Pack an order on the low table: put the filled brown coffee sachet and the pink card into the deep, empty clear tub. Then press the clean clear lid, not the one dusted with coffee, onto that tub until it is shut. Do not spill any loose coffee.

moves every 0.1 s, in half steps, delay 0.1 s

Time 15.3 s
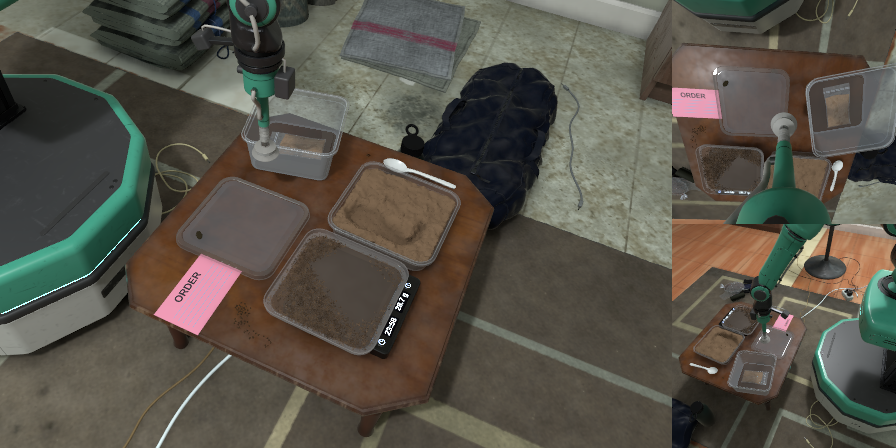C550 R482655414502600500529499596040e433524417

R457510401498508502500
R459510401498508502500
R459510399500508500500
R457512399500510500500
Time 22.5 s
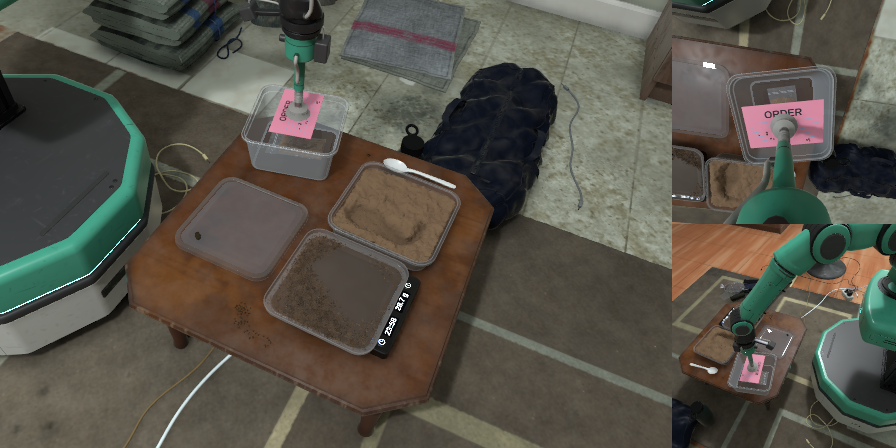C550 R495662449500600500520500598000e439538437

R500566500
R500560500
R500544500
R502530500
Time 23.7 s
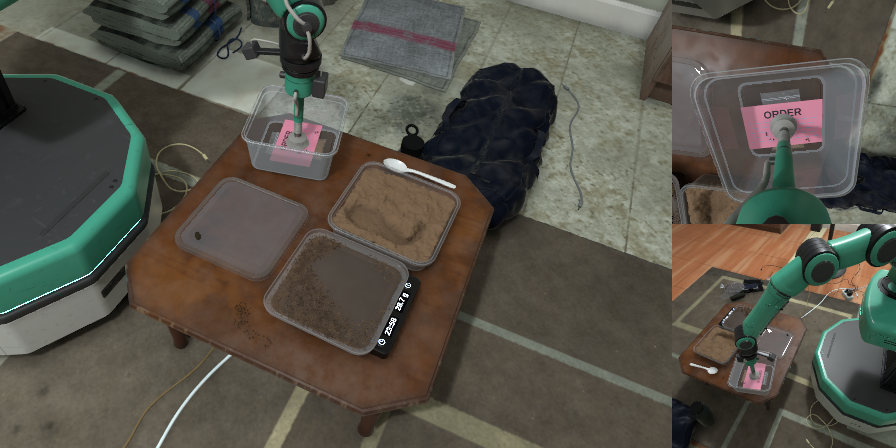C550 R495678448500600500520500598040e442553438

R498484498
R498466500
R502444500
R498430498
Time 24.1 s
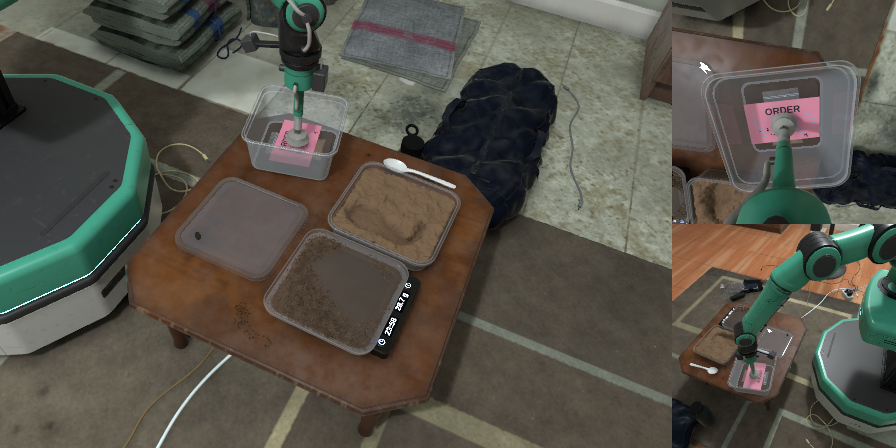C550 R495673448500600500520500598040e442549437

R496416484500504500500
R487416466500508500500
R476438439500510500500
R468470415500512502500
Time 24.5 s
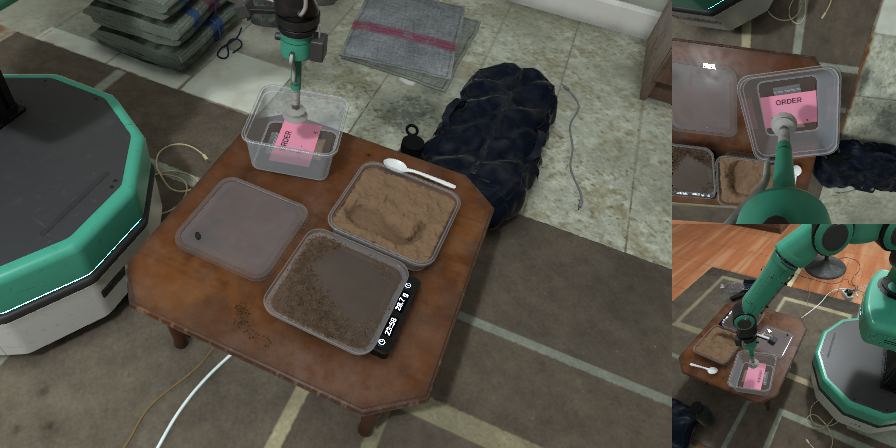C550 R494656443501600500523499597040e438534435

R463496403500512502500
R463508401500512502500
R461516401498512500500
R463516401498512500500
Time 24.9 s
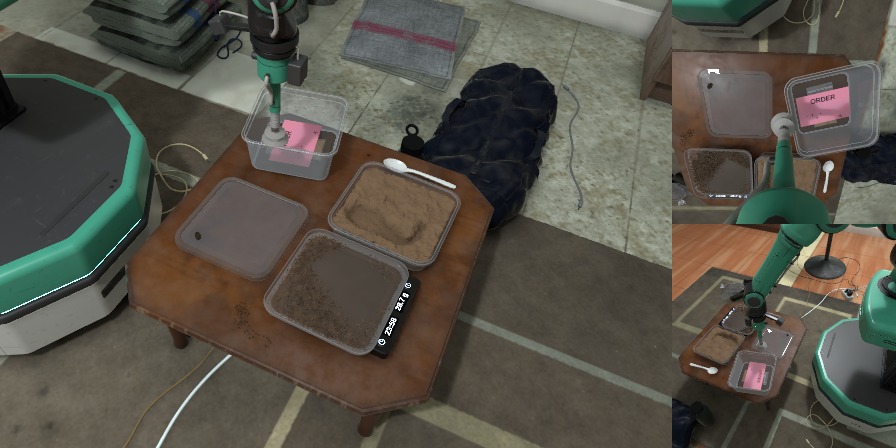C550 R486655423500600501532499595040e435527424

R463520403498512500500
R465530409500512500500
R472546431500510500500
R481556455498506500500
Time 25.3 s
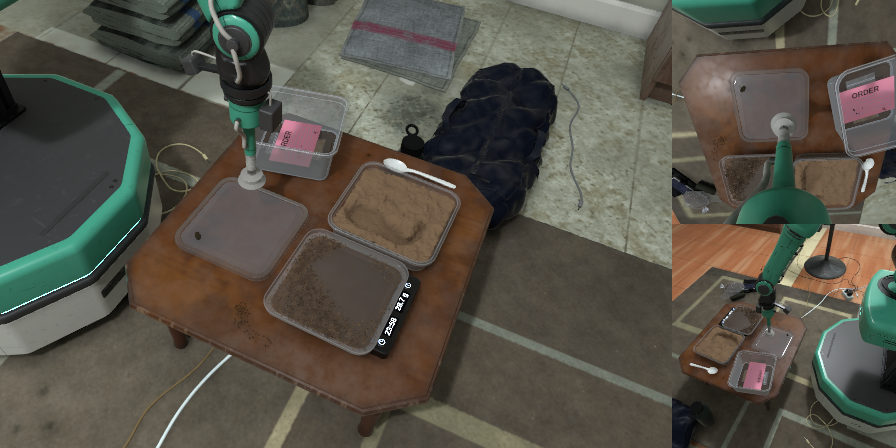C550 R478660403500600501540499591040e433527412

R491554476
R498544490
R500524496
hold
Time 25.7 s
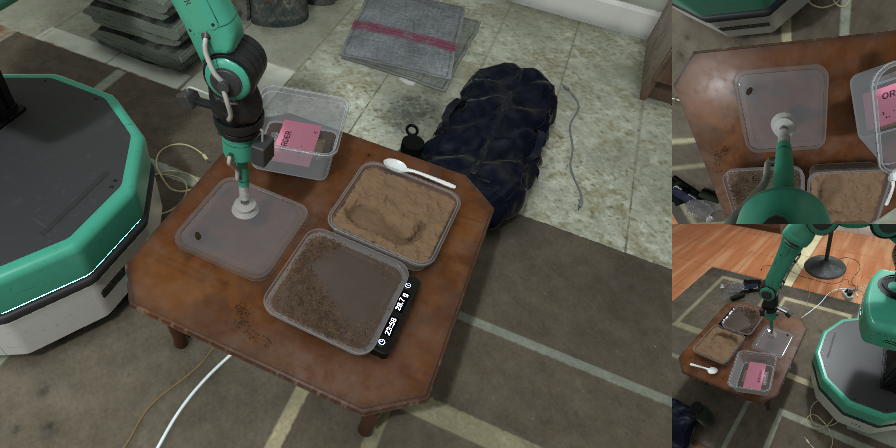C550 R476671398500600500542500591040e436535407

R500500500
hold
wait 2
R500500500
R500498500
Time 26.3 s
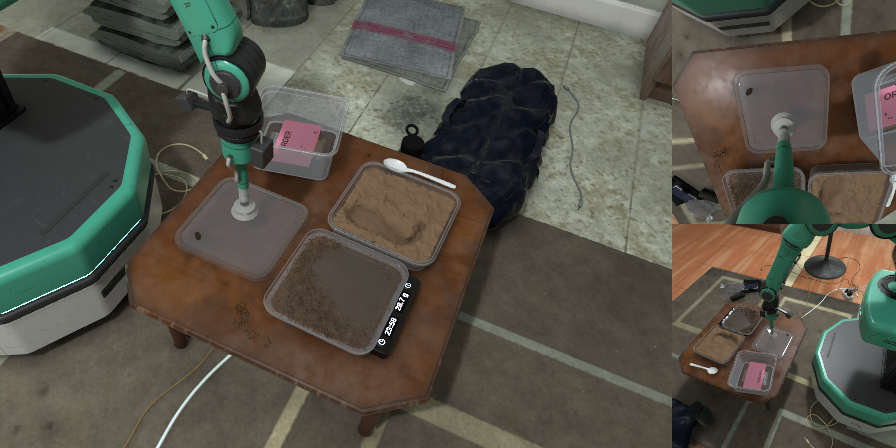C550 R476671398500600500542500591040e436535407

hold
hold
hold
R498514500500502500500
R494526500
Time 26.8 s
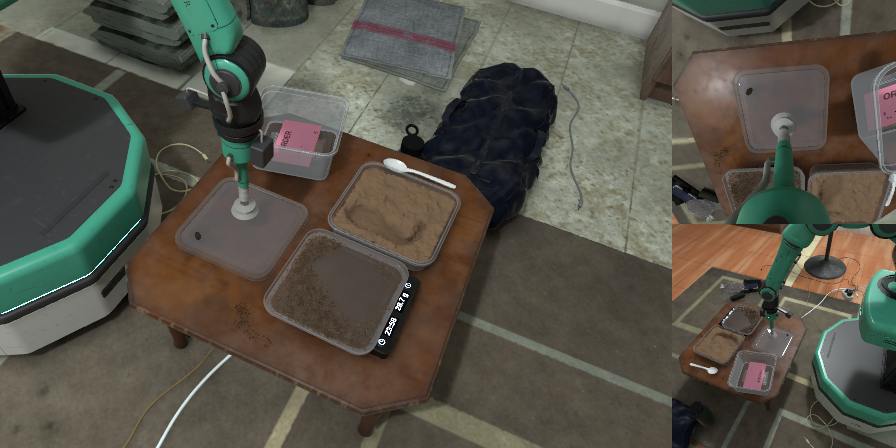C550 R476671398500600500542500591040e436535407

R494534500500502500500
R496536500500502500500
R496534500
R500526500
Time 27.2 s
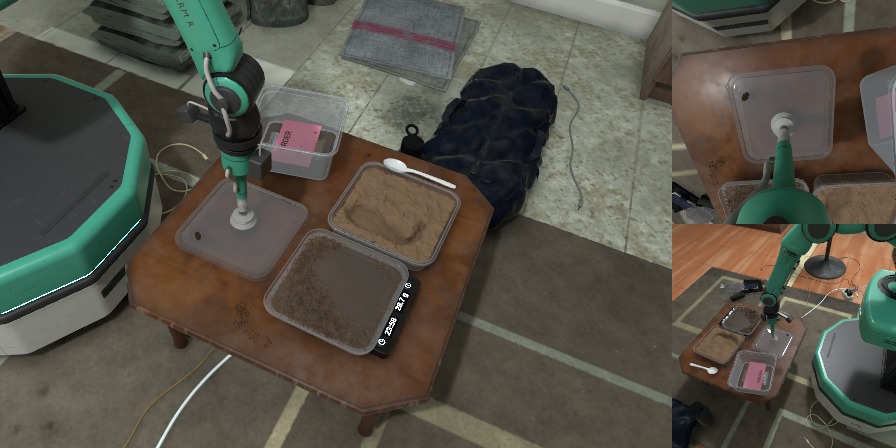C550 R475678398499600500543500590040e437540407

R500518500
R500512500
R500508500
hold
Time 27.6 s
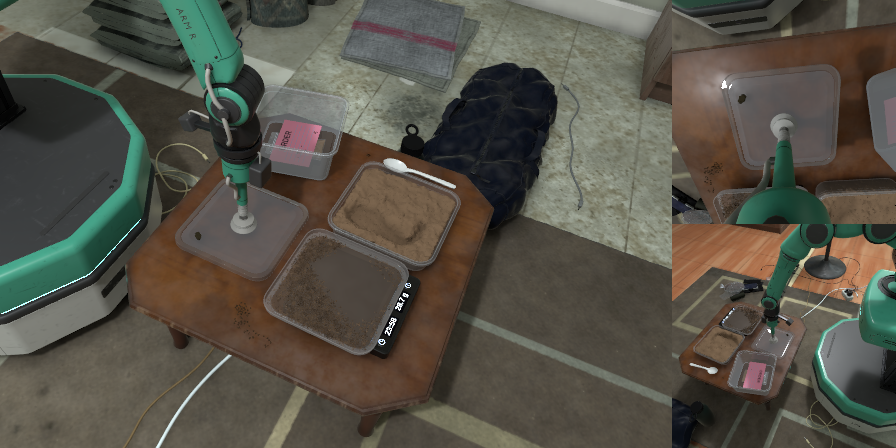C550 R475681398500600500543500590040e438544407

hold
R498502498500500500460
hold
R498502500
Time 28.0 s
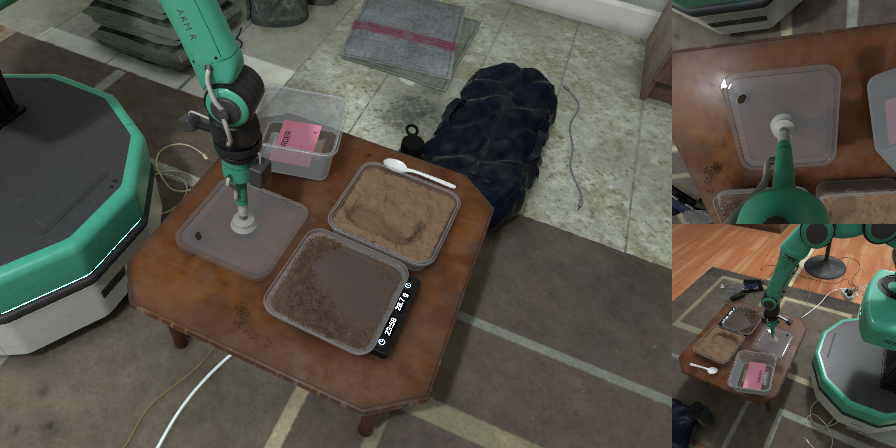C550 R475681398500600500543500590040e438544407

hold
hold
hold
hold
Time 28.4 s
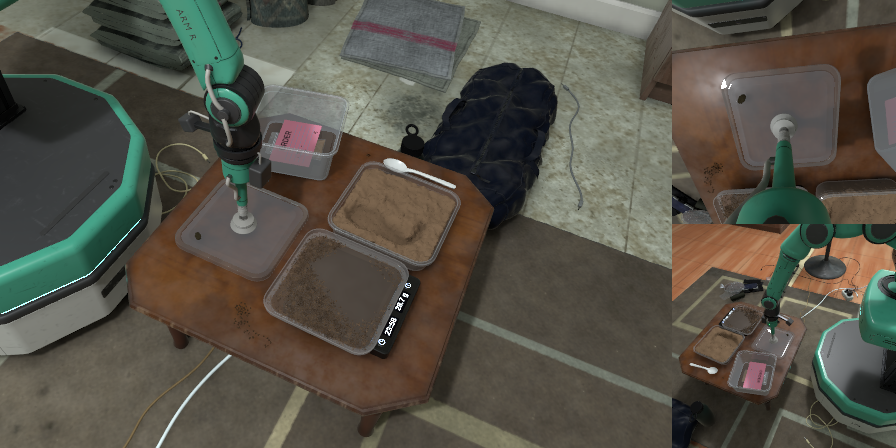C550 R475681398500600500543500590040e438544407

hold
hold
hold
hold
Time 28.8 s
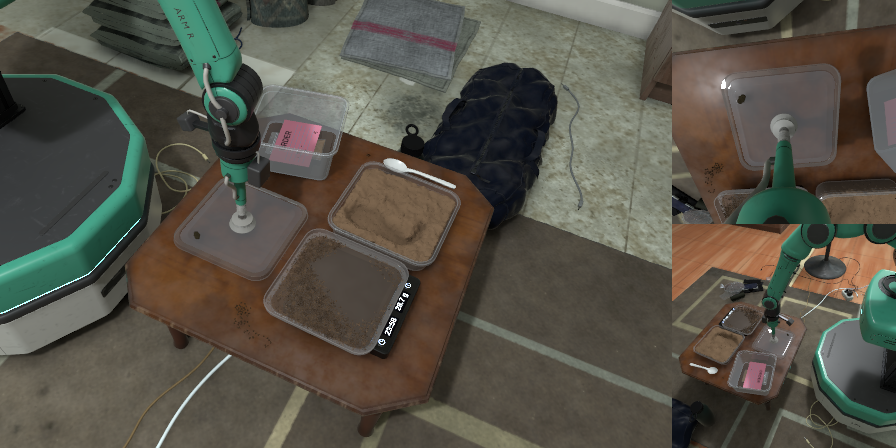C550 R475681398500600500543500590000e438544407

hold
hold
R504506498
hold
R502504498
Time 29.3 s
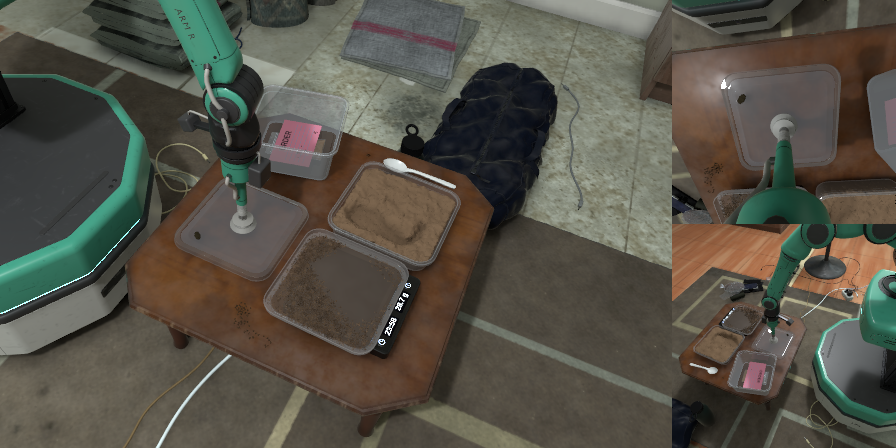C550 R475681398500600500543500590000e439545407

hold
hold
R500496500
R500486500
R502470500
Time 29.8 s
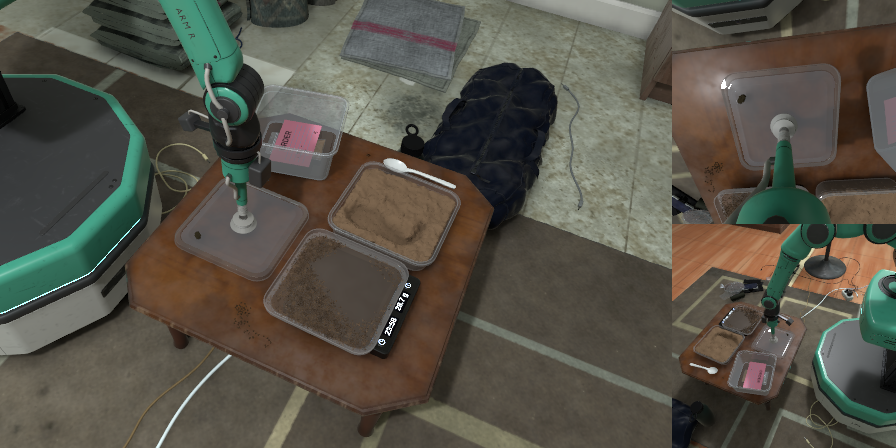C550 R475680398500600500543500590000e438544407

R502458500
R502446502
R502436504
R504424506502496502500
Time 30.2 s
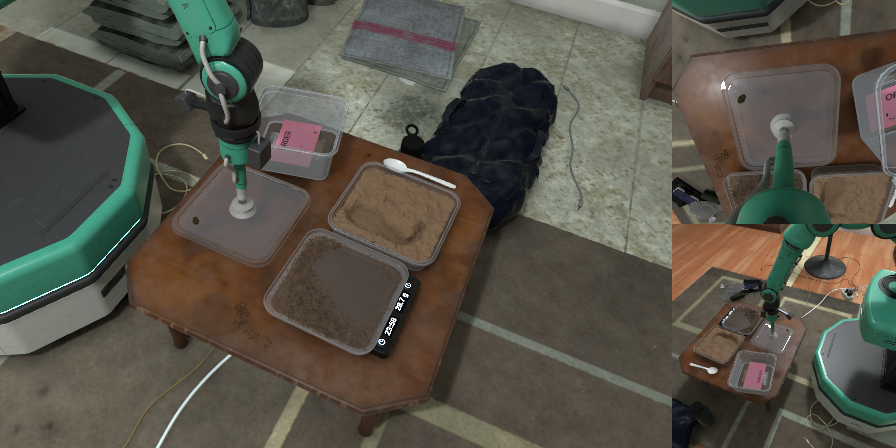C550 R475670399500600500543500590000e436536407

R506420512502492502500
R515430534500488502500
R522446557500488502500
R528470573500488502500
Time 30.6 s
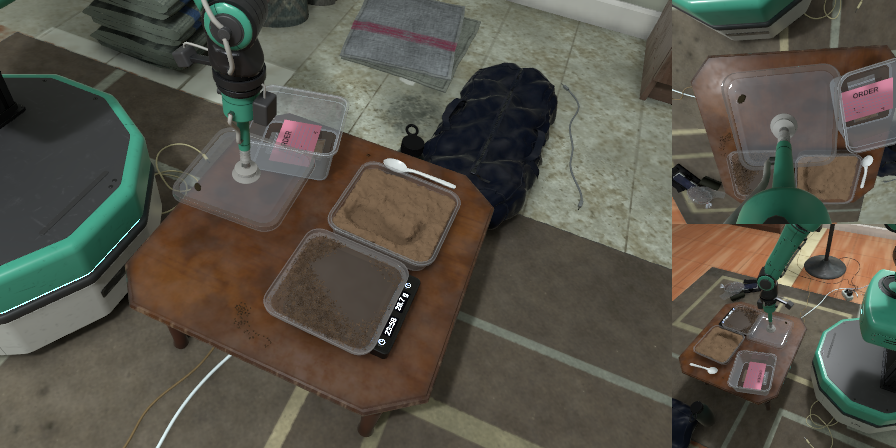C550 R477653404500600500537500593000e432523411

R532490581502488500500
R534502585502488500500
R534504587502488500500
R536504587502488500500
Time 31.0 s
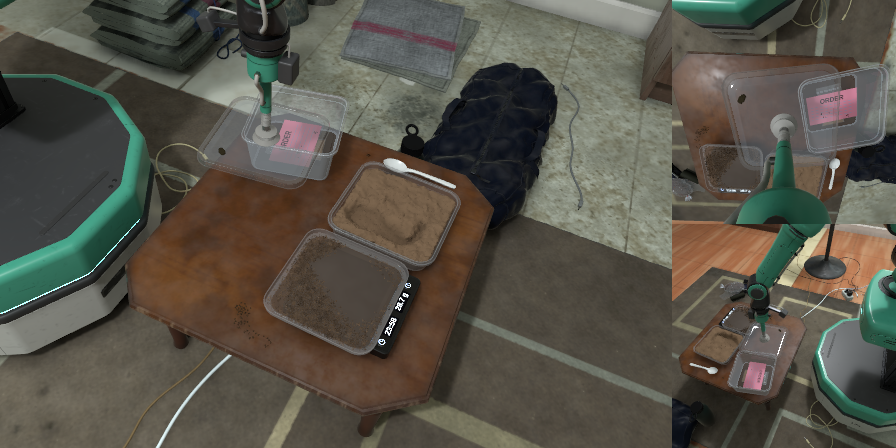C550 R484650422500600500529500596000e433523421

R534504585502490500500
R530504579500490500500
R528504571500490498500
R524510557502494498500
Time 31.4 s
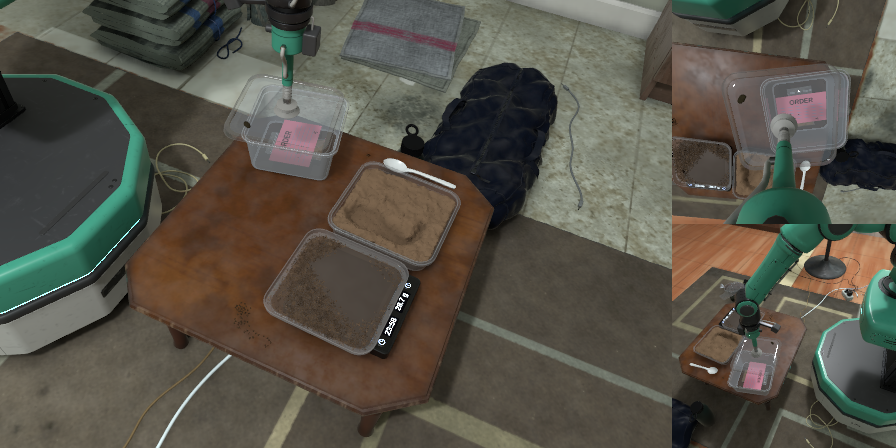C550 R491651440499600499521501598000e436528431

R519518543502498500500
R513524528502498500500
R508522514
R502516506
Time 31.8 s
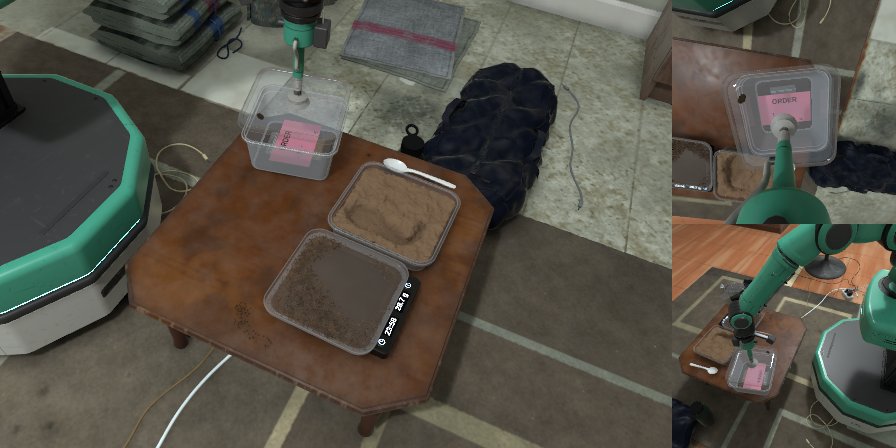C550 R495654448500600500519500598000e438533436

hold
hold
hold
hold
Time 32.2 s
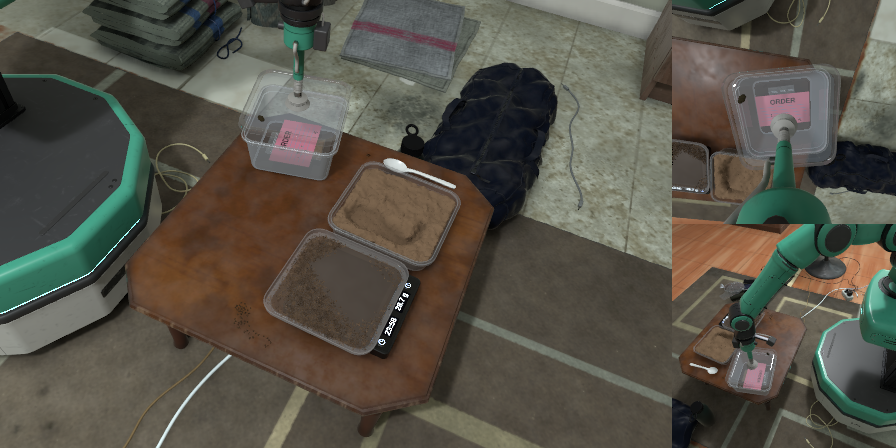C550 R495655449500600500519500598000e438534437

R502508500
R502514500
R502520500
R502522500
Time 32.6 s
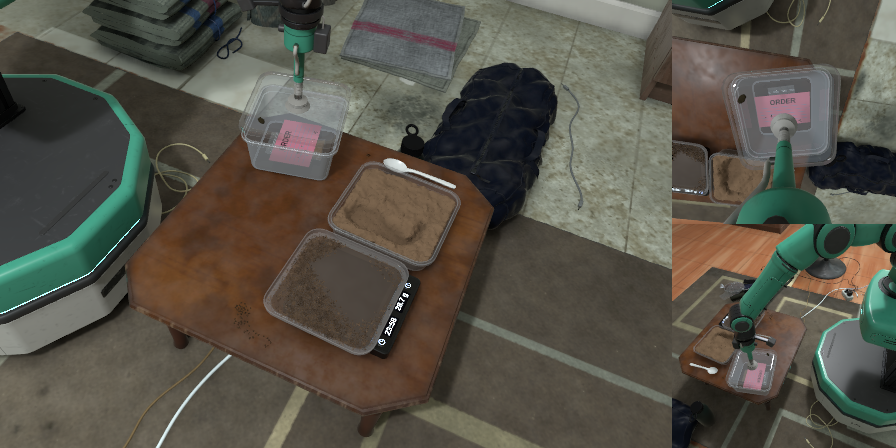C550 R495657449500600500519500598000e438535437

R502520498
R502516498
R502514500
R500514500
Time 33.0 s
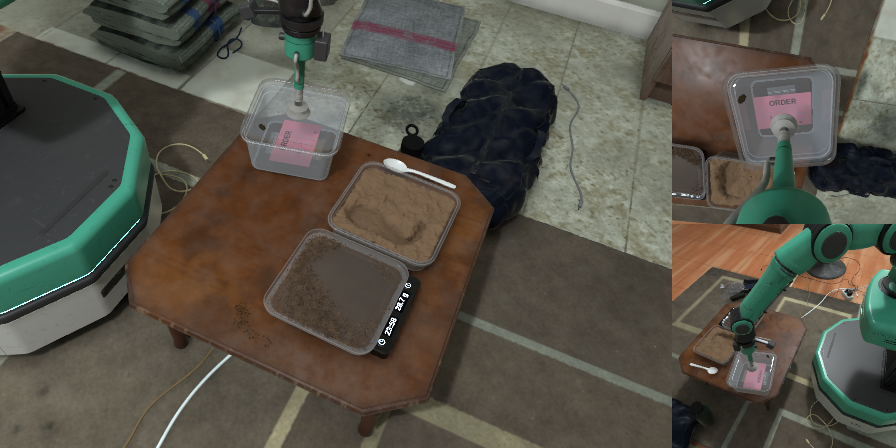C550 R495660448500600500519500598000e439538437

R500512500
R500510500
R500508500
hold
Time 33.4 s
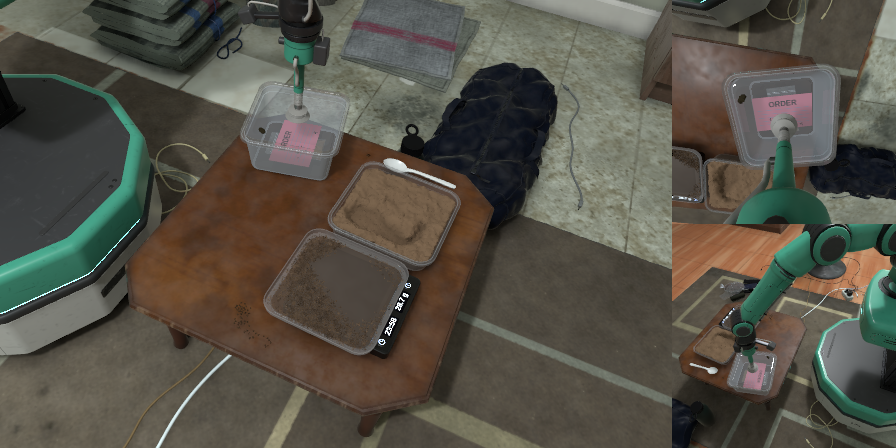C550 R495662449500600500519500598000e440539437

hold
hold
hold
R502506500
R502512500
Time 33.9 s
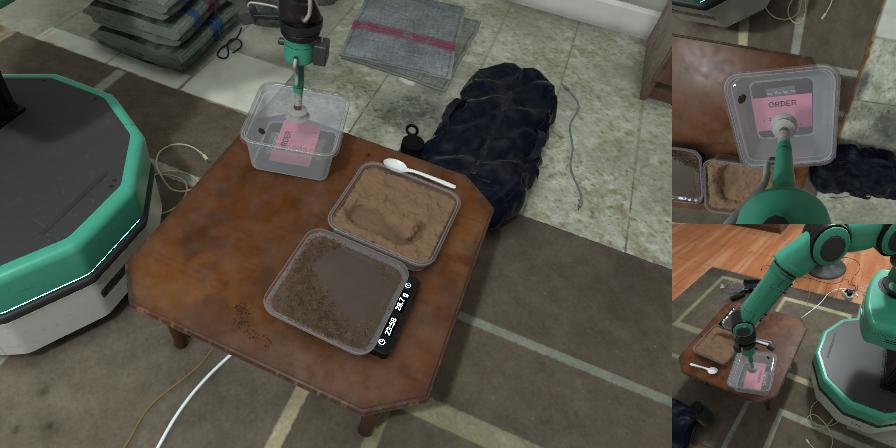C550 R495662449500600500519500598000e440540437

R502516500
R500522500
R500528500
R500534500
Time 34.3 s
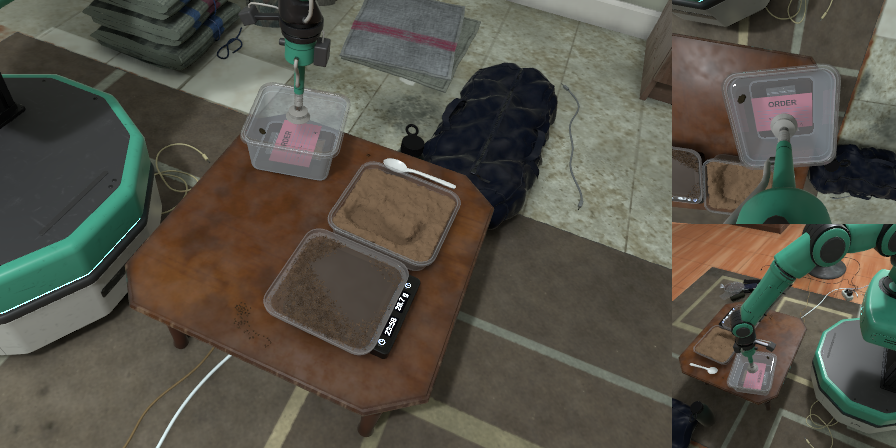C550 R495662449500600500519500598000e440541437

R500536498
R500536498
R498536498
hold
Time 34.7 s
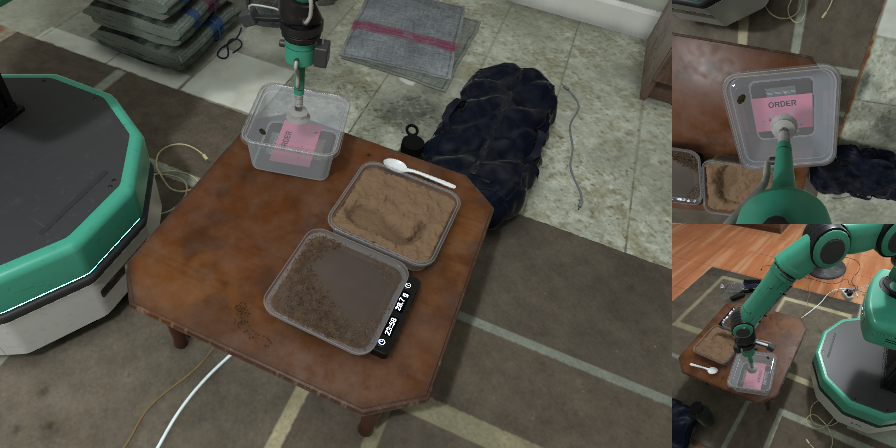C550 R495663449500600500519500598000e440542437

hold
R498534498
R498532498500500500530
R498528498
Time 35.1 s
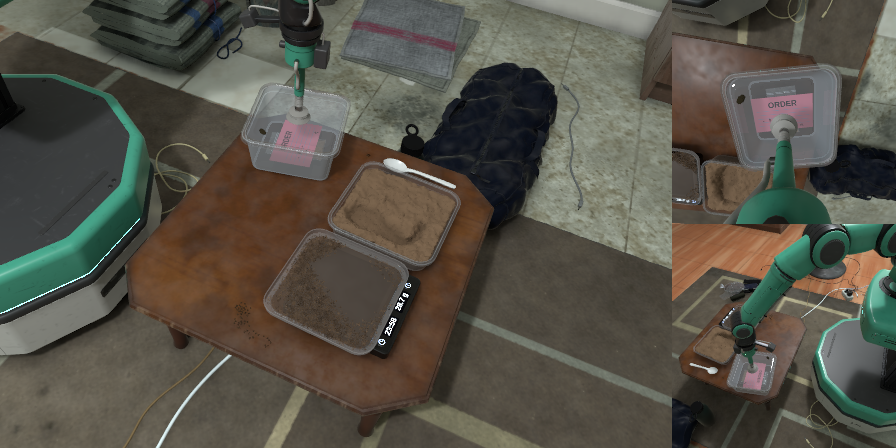C550 R495663449500600500519500598000e440542437

R498522498
R496508498
R498476500
R498456500
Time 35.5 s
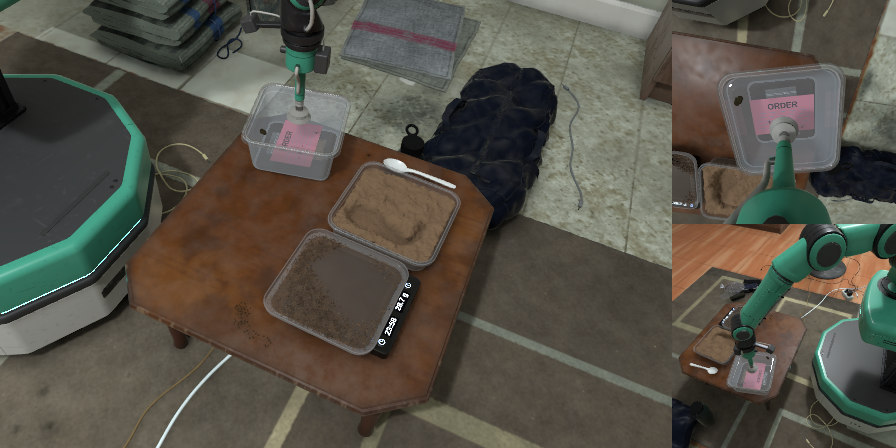C550 R496665449500600500519500598040e440542437

R496440498
R492420496
R482412497
R470420495
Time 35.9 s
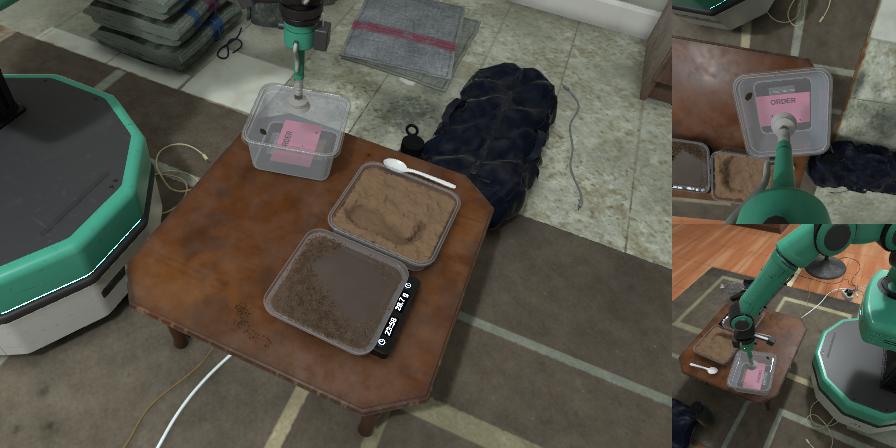C550 R495652448500600500519500598040e437531436

R462434491
R462452491
R470468493
R484486496
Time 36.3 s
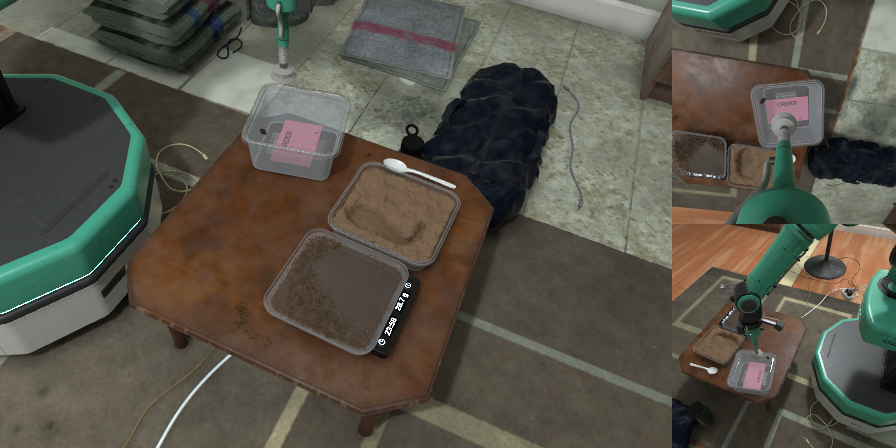C550 R488637447501600500519500598040e429517435

R494498498
hold
hold
R500500500
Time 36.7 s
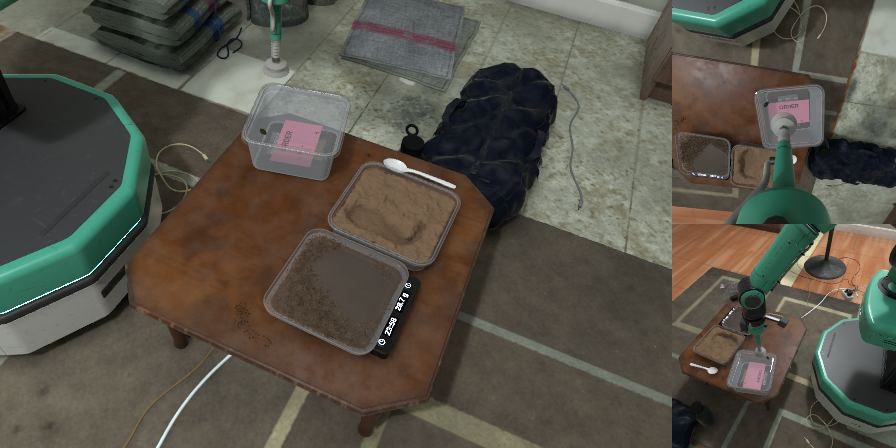C550 R485636446500600500519500598040e427515434

hold
hold
R498498500
hold
hold
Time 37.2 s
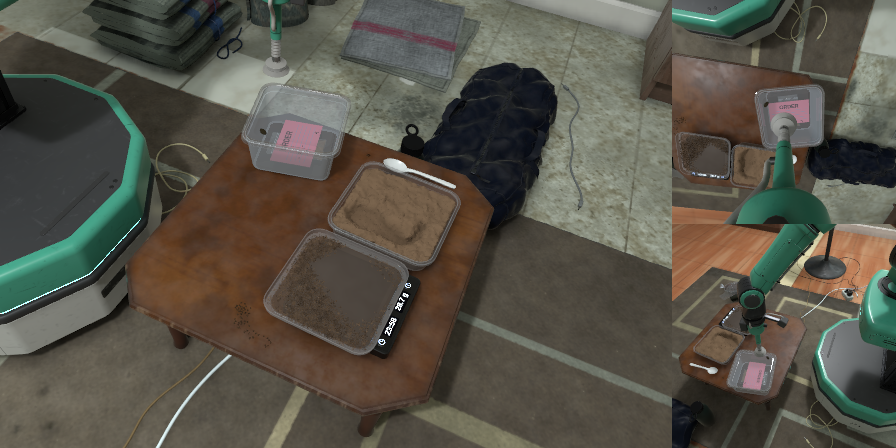C550 R485635447500600500519500598040e427515434

hold
hold
hold
hold
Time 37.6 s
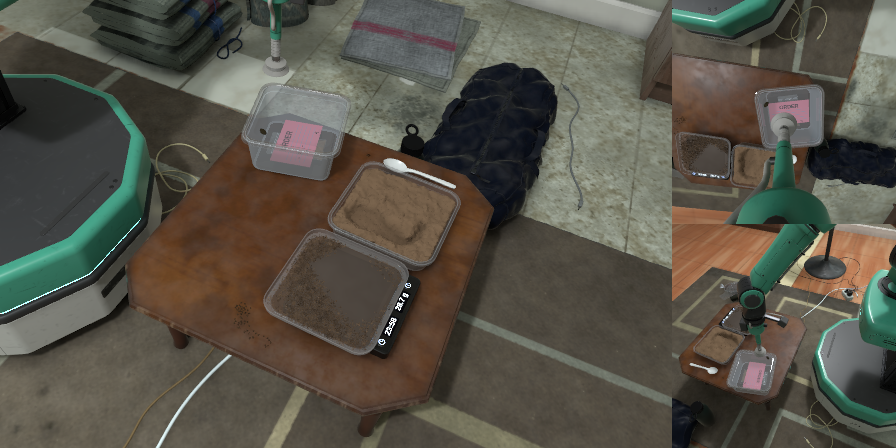C550 R485635447500600500519500598040e427515434

hold
hold
hold
hold
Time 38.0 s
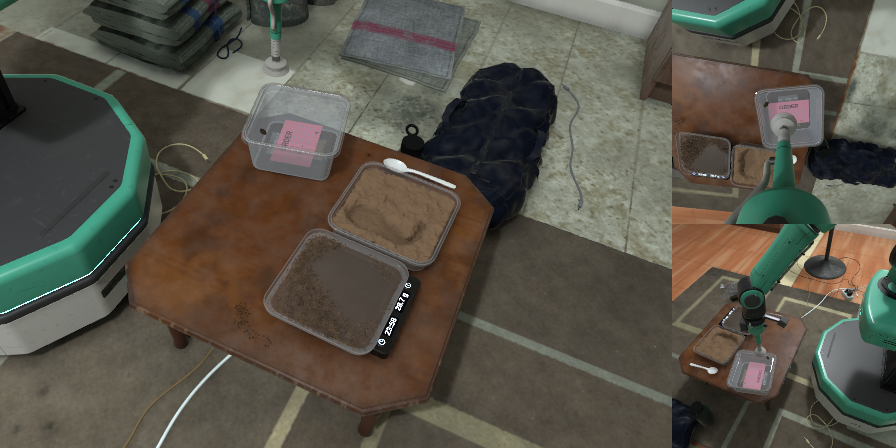C550 R485635447500600500519500598040e427515434

done
